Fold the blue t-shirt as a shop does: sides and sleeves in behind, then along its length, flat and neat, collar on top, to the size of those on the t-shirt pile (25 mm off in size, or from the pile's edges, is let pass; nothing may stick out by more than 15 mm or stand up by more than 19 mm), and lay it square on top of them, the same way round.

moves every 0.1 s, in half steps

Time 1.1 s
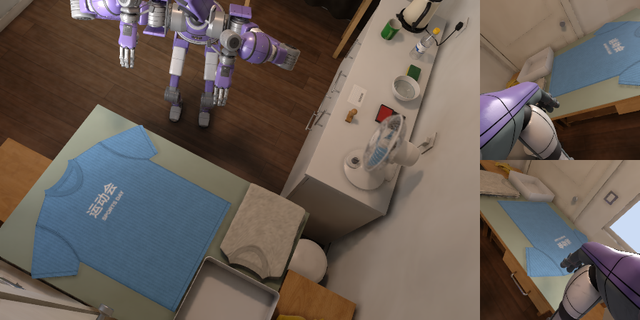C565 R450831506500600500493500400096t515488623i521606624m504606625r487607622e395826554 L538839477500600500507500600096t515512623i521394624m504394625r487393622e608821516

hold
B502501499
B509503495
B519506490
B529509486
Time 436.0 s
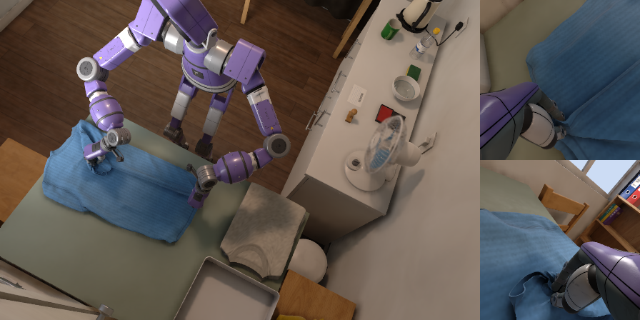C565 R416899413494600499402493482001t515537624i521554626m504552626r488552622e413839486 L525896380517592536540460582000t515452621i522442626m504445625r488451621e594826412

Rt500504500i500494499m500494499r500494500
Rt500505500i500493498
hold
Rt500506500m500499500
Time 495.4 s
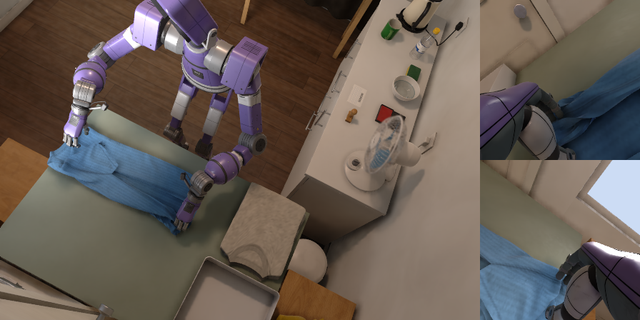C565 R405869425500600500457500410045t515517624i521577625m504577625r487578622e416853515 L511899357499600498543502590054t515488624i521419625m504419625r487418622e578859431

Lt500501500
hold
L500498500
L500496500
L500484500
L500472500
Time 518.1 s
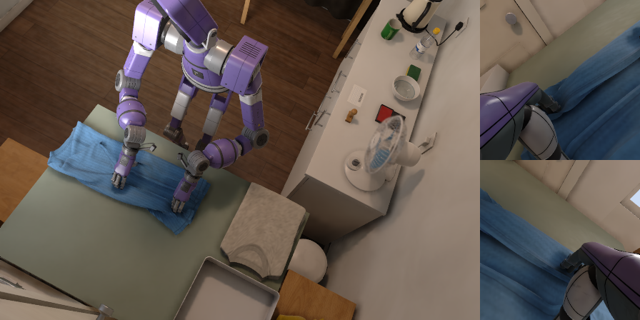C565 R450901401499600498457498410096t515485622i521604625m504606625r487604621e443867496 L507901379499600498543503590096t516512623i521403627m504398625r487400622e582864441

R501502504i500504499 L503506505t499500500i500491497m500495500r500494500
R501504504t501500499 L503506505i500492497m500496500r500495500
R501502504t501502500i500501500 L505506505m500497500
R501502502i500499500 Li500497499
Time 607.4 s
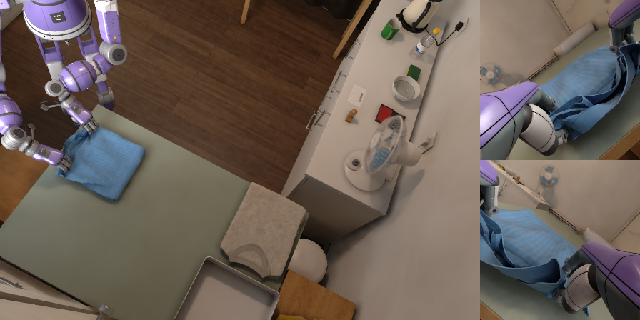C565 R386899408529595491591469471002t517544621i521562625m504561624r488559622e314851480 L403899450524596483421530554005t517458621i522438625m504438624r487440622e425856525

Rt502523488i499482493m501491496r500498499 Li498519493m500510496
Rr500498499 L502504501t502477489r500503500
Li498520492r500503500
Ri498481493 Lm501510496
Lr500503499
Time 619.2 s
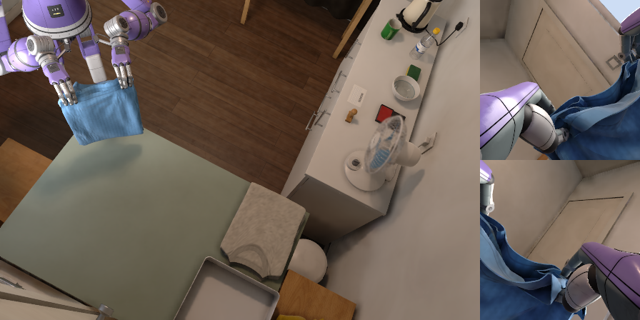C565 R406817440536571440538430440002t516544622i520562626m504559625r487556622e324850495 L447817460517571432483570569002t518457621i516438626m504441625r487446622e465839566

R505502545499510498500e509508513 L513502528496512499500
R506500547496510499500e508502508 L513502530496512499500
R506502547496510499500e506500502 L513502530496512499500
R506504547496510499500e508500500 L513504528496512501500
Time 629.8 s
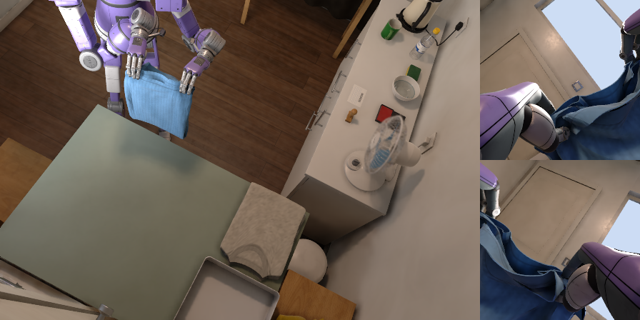C565 R460819473494572431494431428002t514544622i518561626m504560626r487555622e407851512 L504819461469572438532569565001t520456621i516439626m504442625r487446622e511855554

B511532483
B512534482
B513537480
B513538480
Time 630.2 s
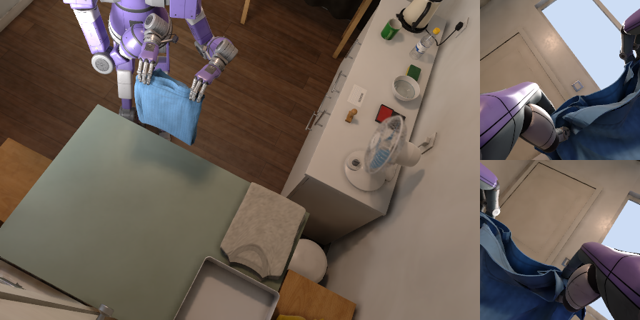C565 R471819467491572431490431429002t514544622i518561626m504560626r487555622e420851510 L514819454466572440536569563001t520456621i516439626m504442625r487446622e526855546

B514539479
B514538479
B514538479
B513537481
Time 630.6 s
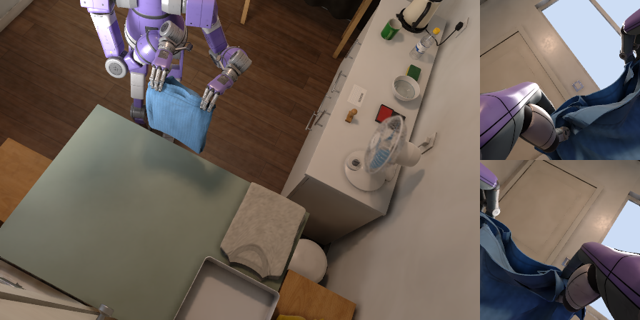C565 R483819461486572432486431429002t514544622i518561626m504560626r487555622e434851507 L524819445462572442539569560001t520456621i516439626m504442625r487446622e542854536

B512535482
B512533482
Li504523491 B511530483
B510528485
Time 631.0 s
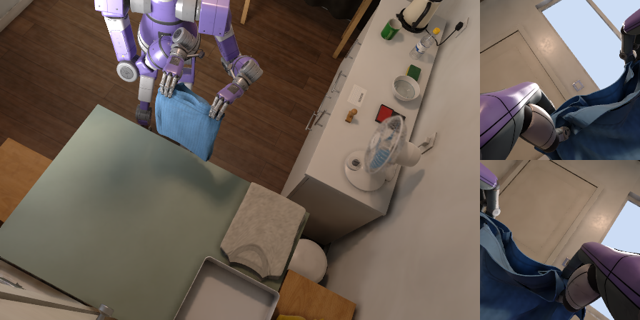C565 R492819455483572433483431430002t514544622i518561626m504560626r487555622e446851503 L533819437459572444542569558001t521456621i517438626m504442625r487446622e556854527

B508524487
B507520489
B505516491
B503510495
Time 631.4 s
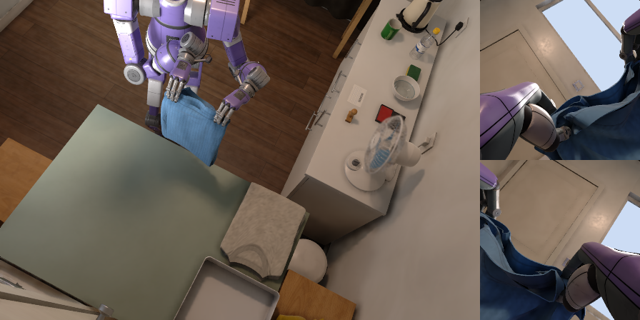C565 R497819451481572433481431431002t514544622i518561626m504560626r487555622e454851501 L538819432458572445544569557001t522457621i519438626m505442625r487446622e564854521

B502506497
R497498503
B501503500
B502506500
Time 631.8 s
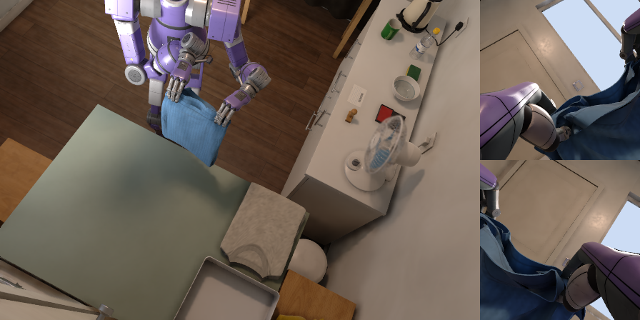C565 R498819451481572433480431431002t514544622i518561626m504560626r487555622e455851500 L538819431458572445544569557001t522457621i519438626m505442625r487446622e566855519

B503509500
B505512500
B506516500
B507519500
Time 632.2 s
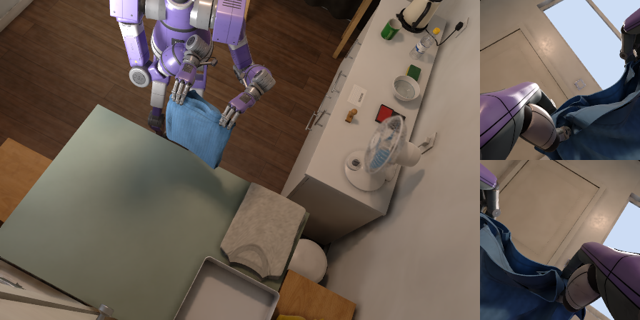C565 R503819449481572433480431431002t514544622i518561626m504560626r487555622e460851498 L544819429458572445544569557001t522457621i519438626m505442625r487446622e570855517

B508522500
B509524500
B510527500
B511529500
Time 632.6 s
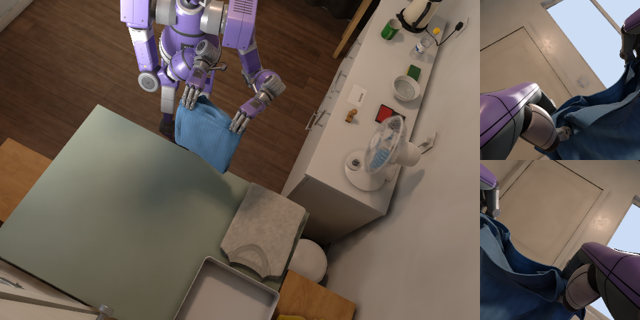C565 R512819444481572433480431431002t514544622i518561626m504560626r487555622e469851493 L552819424458572445544569557001t522457621i519438626m505442625r487446622e580855513

B512532500
B512534500
B513535500
L502500501500502500500 B513536500
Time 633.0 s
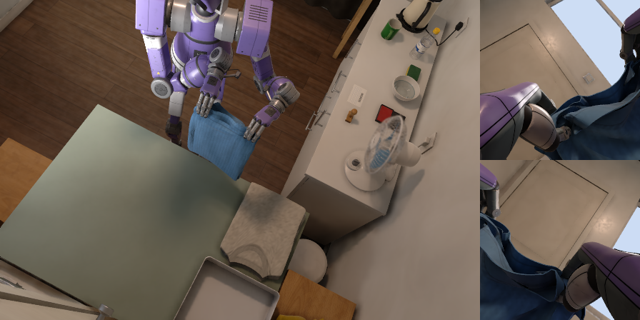C565 R527819437481572433480431431002t514544622i518561626m504560626r487555622e483851487 L568819417457572445544569557001t522457621i519438626m505442625r487446622e593855506

B514538500
B514539501
B515540501
B515540500
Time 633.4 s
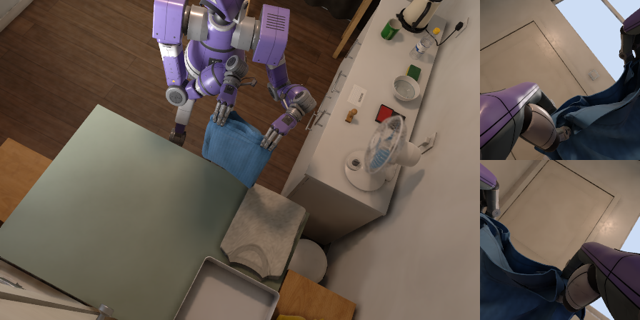C565 R543819429481572433480431431002t514544622i518561626m504560626r487555622e498851479 L584819409457572446545569557001t522457621i519438626m505442625r487446622e609854498

B515541500
B515541500
B515541500
B515540500
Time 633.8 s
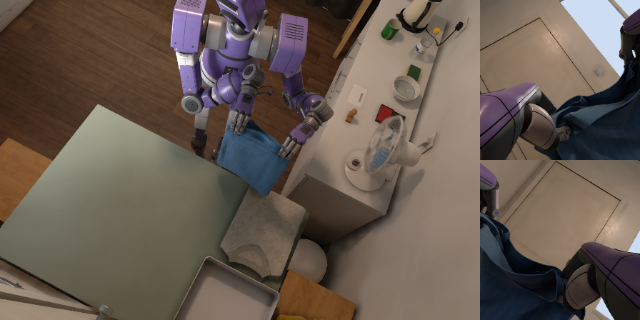C565 R560819421481572433480431431002t514544622i518561626m504560626r487555622e515851471 L600819401457572446545569557001t522457621i519438626m505442625r487446622e625854490

B515540500
B514538500
B513537500
B513535500
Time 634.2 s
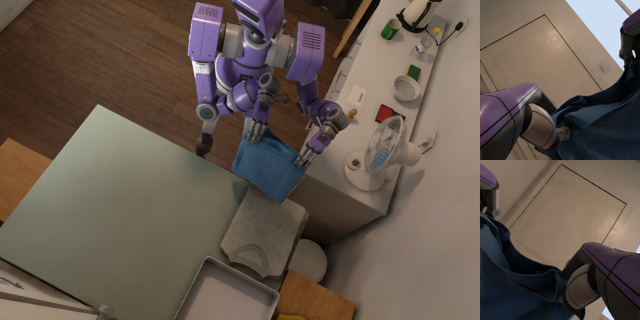C565 R575819414481572433480431431002t514544622i518561626m504560626r487555622e530851463 L615819394457572446545569557001t522457621i519438626m505442625r487446622e641854483

B512534500
B512532501
B511529501
B510527500
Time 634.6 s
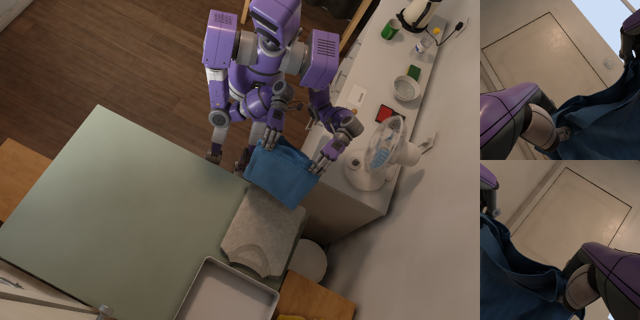C565 R588819407481572433481431431002t514544622i518561626m504560626r487555622e543851457 L628819388457572446545569557001t522457621i519438626m505442625r487446622e654854476

B509525500
B508522500
B507519500
B506516500
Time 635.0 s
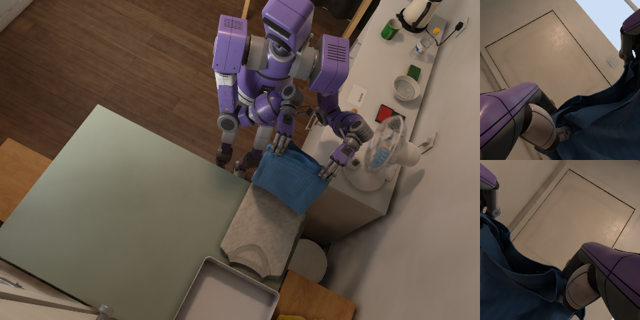C565 R596819403481572433481431431002t514544622i518561626m504560626r487555622e552851453 L637819383457572446545569557001t522457621i519438626m505442625r487446622e663854472

B505513500
B504510500
B502506500
hold
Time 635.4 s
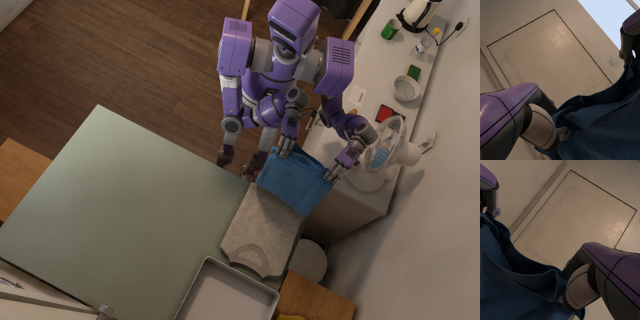C565 R600819401481572433481431431002t514544622i518561626m504560626r487555622e557851450 L640819382457572446545569557001t522457621i519438626m505442625r487446622e667854470

hold
hold
hold
hold
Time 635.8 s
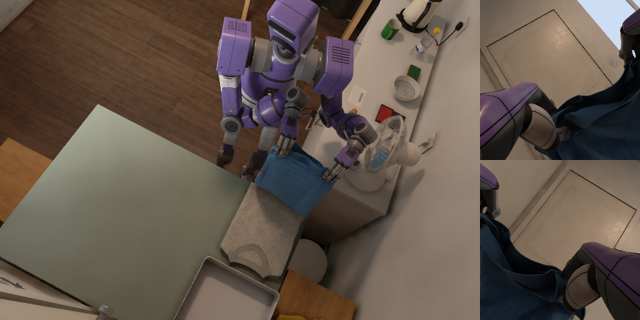C565 R599819402481572433480431431002t514544622i518561626m504560626r487555622e557851451 L640819382457572446545569557001t522457621i519438626m505442625r487446622e667854470

hold
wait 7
R500502500 L500502500
R499510502498500499500 L501512502499500502500
R499518504 L500522506498498501500
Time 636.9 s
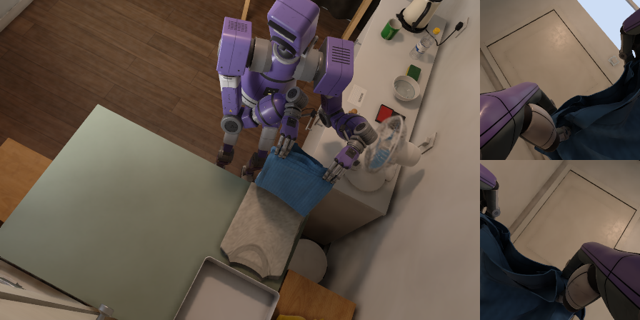C565 R599820402481572433480430431002t514544622i518561626m504560626r487555622e556851451 L640820382457572445544570557001t522457621i519438626m505442625r487446622e667855471

R498524506496500501500 L500526508497498503500
R500526508495500503500 L500526508495498503500
R500526508493500502500 L500526506495500503500
R501524504e480512522 L500524506495500503500e491500533
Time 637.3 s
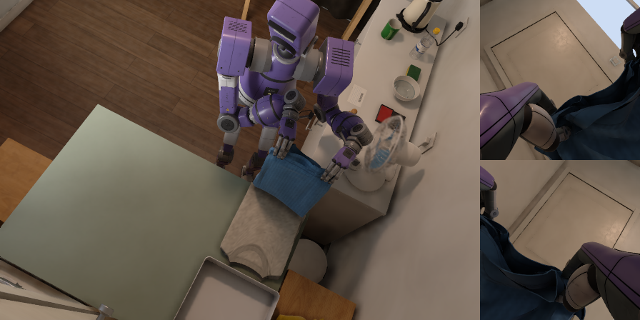C565 R599825403480569431481428433002t514544622i518561626m504560626r487555622e552853454 L640825383456569443542572555001t522456621i519438626m505442625r487446622e662856478

R499526502496498501500e482510522 L501526502497500503500e502498533
R499526502e481508516 L499528502497500503500e503496530
R500526500496500501500 L500528500e496500524
R498526499 L500524500498500501500e490500516
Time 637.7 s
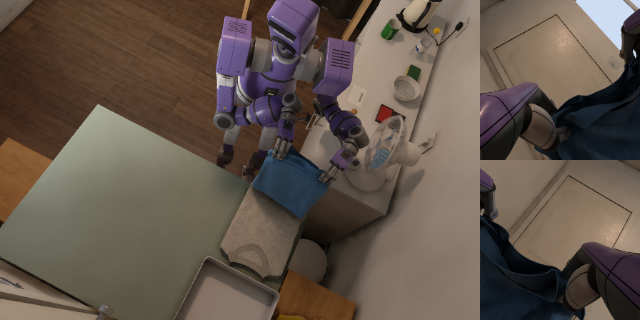C565 R599830403480567429482426435002t514544622i518561626m504560626r487555622e548855457 L640831384455567441541574553001t522456621i519438626m505442625r487446622e661856484

R500528500498500501500 L501526498498500501500e494500517
R498524499498500501500 L499522498e502498517
R494516490500500500500 L494516490e515496504
R491504479502500499500 L490506481502500499500e521494489
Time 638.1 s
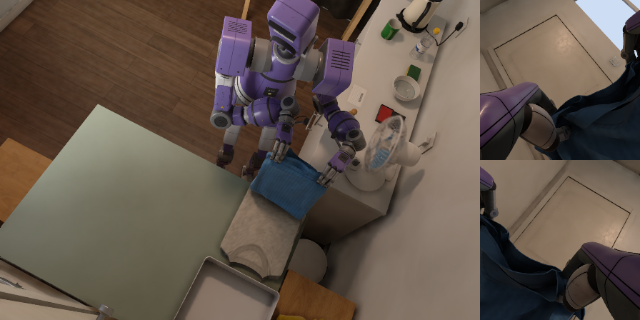C565 R599835403480566428483425436002t514544622i518561626m504560626r487555622e545855458 L640835383454566440540575552001t522456621i519438626m505442625r487446622e662856486

R489500472505500497500 L488500474505500497500e519496476
R489500472507500498500 L487498472505500495500
R488502476507500498500 L486502474505500495500
R488500476504500499500 L488502476505500497500
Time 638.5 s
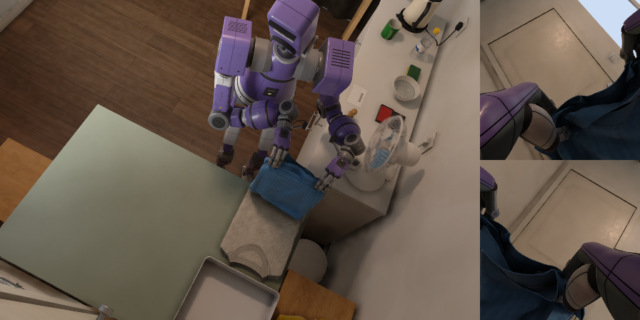C565 R596836397481570431481428433002t514544622i518561626m504560626r487555622e543854456 L637836377456570443542572555001t522456621i519438626m505442625r487446622e665855480

R488500476504500499500 L488500476505500497500
R486502474507500498500 L488502474505500497500
R488508474507500498500 L488508474505500495500
R488514474507500498500 L488514476505500495500
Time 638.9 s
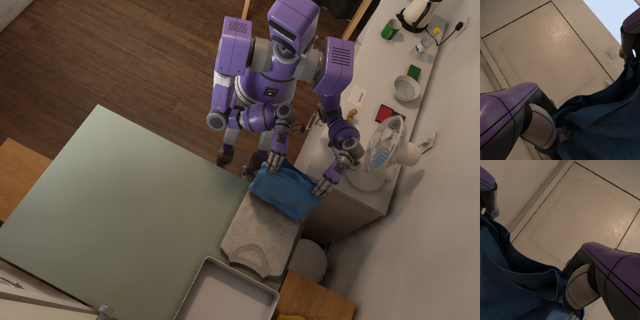C565 R594836392482573434481431430002t514544622i518561626m504560626r487555622e542854455 L634837372458573446544569558001t522456621i519438626m505442625r487446622e665855474

R488518476507500498500 L488516476505500495500
R488516476507500498500 L488516476505500497500
R488518476506500500500e488496491 L488518476505500495500
R488518474504500499500e486496490 L488518476505500495500
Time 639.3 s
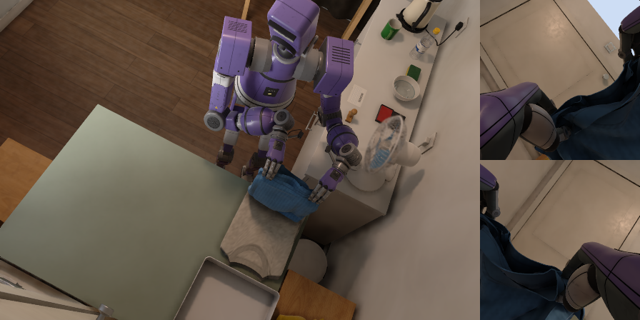C565 R592840387483576437480435427002t514544622i518561626m504560626r487555622e539854454 L632840368460576448546566560001t522457621i519438626m505442625r487446622e665855469

R488518474507500498500e489498493 L488518474505500495500
R488516476507500498500e491498496 L488516476505500495500
R488518476507500498500e491496496 L488518476505500495500
R488516476507500498500 L488518476505500495500r500501500
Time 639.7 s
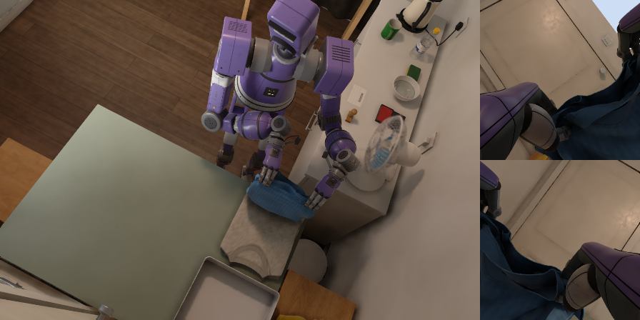C565 R589844382484579441479439423002t514544622i518561626m504560626r487555622e537853453 L629844362463579452549561563001t522457621i519438626m505442625r487446622e664855464

R488516476507500498500 L488518476505500495500
R488518476507500498500 L488518476505500495500
R488518474507500498500 L490516475505500497500
R488518474507500498500 L488518476505500497500
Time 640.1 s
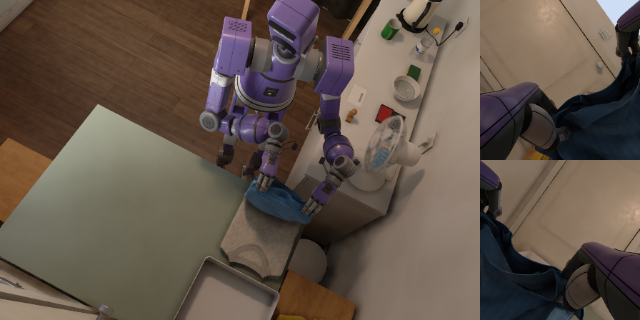C565 R587848377485582445478443421002t514543622i518561626m504560626r487555622e536852452 L627848358465582455550557565001t522457621i519438626m505442625r487447622e663854459

R488518476507500498500 L488518476505500495500
R489516479 L487516478505500495500
R493510486502500499500 L493508486i501524490
hold
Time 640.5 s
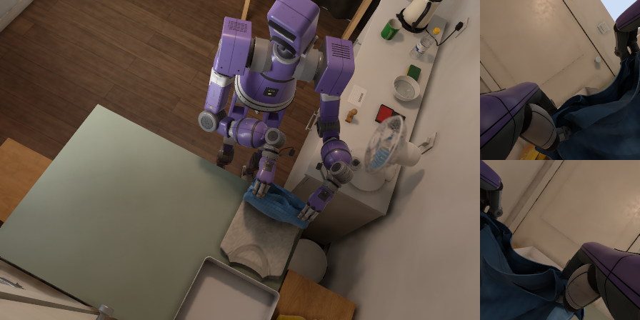C565 R584851372486585449477447418002t514543622i518561626m504560626r487555622e534852451 L625852353467585458552553567001t523457622i522438626m505442625r487447622e661854454

L500500500m500510496
Lt494473486i491522491
hold
Lt495472486r501501499
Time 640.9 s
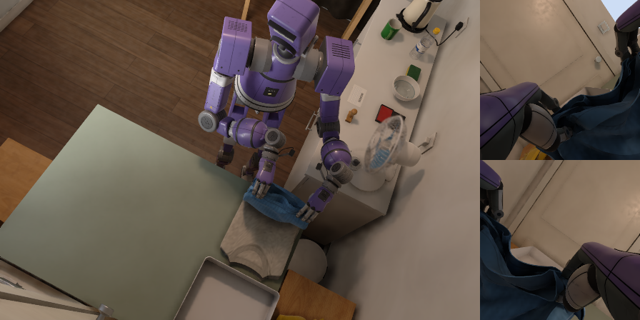C565 R584852372486585449477447418002t514543622i518561626m504560626r487555622e534852451 L625852353467585458552553567002t523458622i525439626m504444625r487447622e661854454

Li495523490
Li496524490
Lr500501500
Lm500510495
Lt497472485
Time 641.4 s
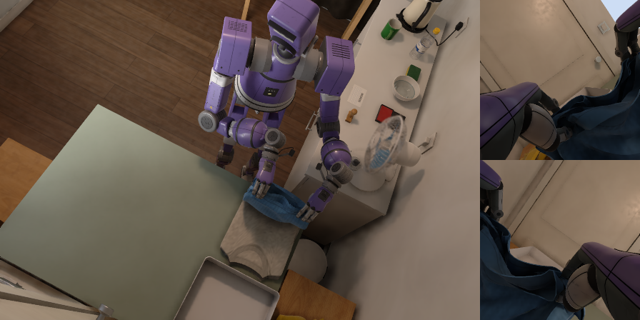C565 R584852372486585449477447418002t514543622i518561626m504560626r487555622e534852451 L625852353467585458552553567002t523458622i525440626m504444625r488448622e661854454

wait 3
Lt497471485
R500498500 L500498500
R500496500e500502492 L501496498e495506495
R500494500e502512486 L501494498e496514491
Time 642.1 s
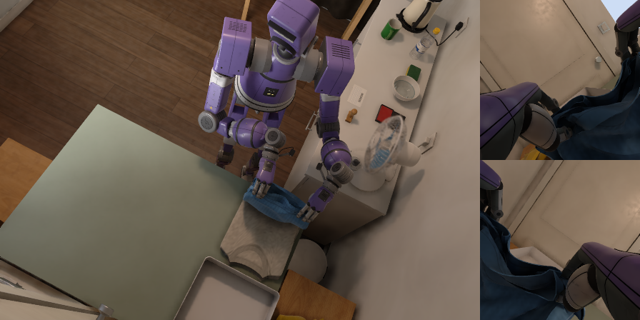C565 R584851372486585449477447418002t514543622i518561626m504560626r487555622e534852451 L625851353467585458552553567002t523458622i525439626m503444625r488448622e661854454

Re506524483 Le501524488
Re511534480 Le506532483
Re514542477 Le509536480
Re517544473 L500498500e510540476
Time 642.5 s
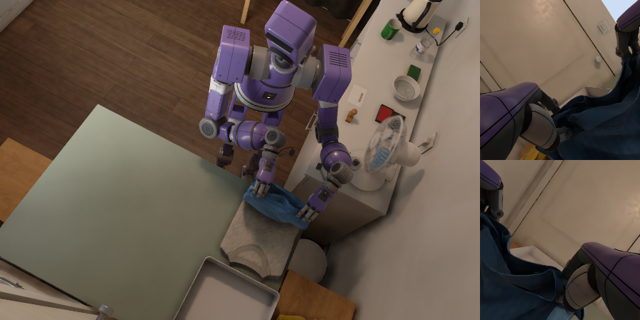C565 R584851372486585449477447418002t514543622i518561626m504560626r487555622e536858447 L625851353468585458552553567002t523458622i525439626m503444625r488448622e662860451

R501498498e517542473 Le508538475
Re517538475 L500498500e508534475
R498500499e516532479 Le507528479
R500500500e512522487 L500500500500500500500
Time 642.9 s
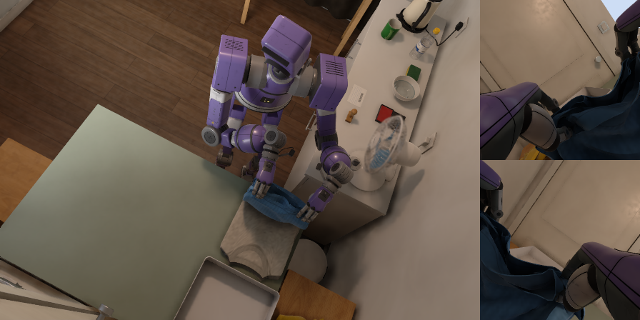C565 R584851372486585449477447418002t514543622i518561626m504560626r487555622e540867442 L625852353468585458552553567002t523458622i525439626m503444625r488448622e664868446

R500500500e506510493 L500500500
hold
hold
hold
hold
